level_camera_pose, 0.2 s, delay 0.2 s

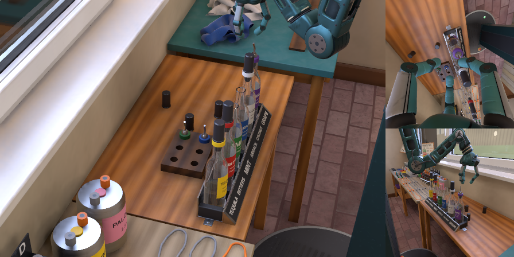R 179 865 1613, 4 100 -6, 44 -7 -89, 42, tips 0 -30 152, 25 15 152, -25 15 152. Base. Camera 1174, 2 60 80, 100 -3 0
R545716653504600494544493411042t500500500i500500500m500500500 B500500500

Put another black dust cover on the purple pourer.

R535734657508598483547481414043i501500500
